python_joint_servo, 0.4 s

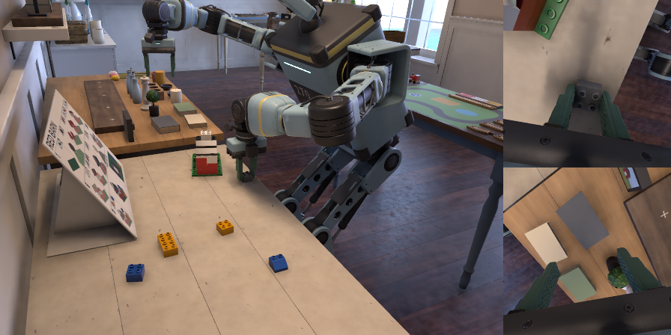R joints 144 47 -99 86 104 -97 -32, 565 -306 243, 1 0 -100, 95 -32 0, 77. L joints 116 41 -99 121 -101 81 -6, 422 151 18, -1 0 -100, -100 -4 1, 32. Torso joints 323. Base. Camera 857 1115 561, -38 -81 -44, -91 41 3
right.servo_j([2.518, 0.823, -1.732, 1.509, 1.819, -1.697, -0.561])
right.gripper.move(0.077)
left.servo_j([2.029, 0.708, -1.735, 2.104, -1.761, 1.409, -0.109])
left.gripper.move(0.032)
torso.move(0.323)
base.move(0.000, 0.000, 0.000)

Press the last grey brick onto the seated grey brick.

right.servo_j([2.518, 0.824, -1.732, 1.508, 1.819, -1.696, -0.562])
left.servo_j([2.036, 0.671, -1.724, 2.098, -1.747, 1.423, -0.098])
left.gripper.move(0.000)
